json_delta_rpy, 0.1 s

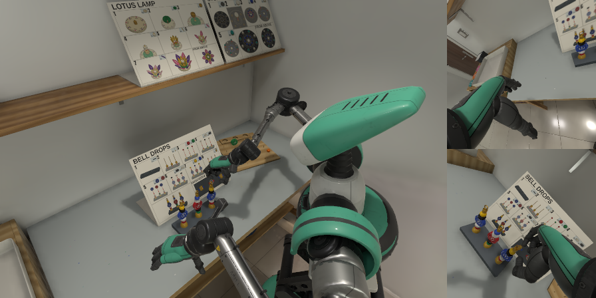R 462 -106 173, 12 0 -99, 99 -11 12, 14, tips 18 27 107, 17 67 108, 6 43 74, -10 40 66, -21 39 60. L 415 299 231, -1 0 -100, -100 0 1, 96, tips 15 12 123, 21 -106 124, 4 -106 125, -13 -107 122, -28 -104 102. Base. Camera 180 654 883, 26 -78 -56, -95 -31 0

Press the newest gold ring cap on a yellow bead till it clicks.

{"right": {"position": {"x": -0.5, "y": 2.2, "z": -0.4}, "rotation": {"roll": 0.3, "pitch": -0.4, "yaw": -3.9}}}
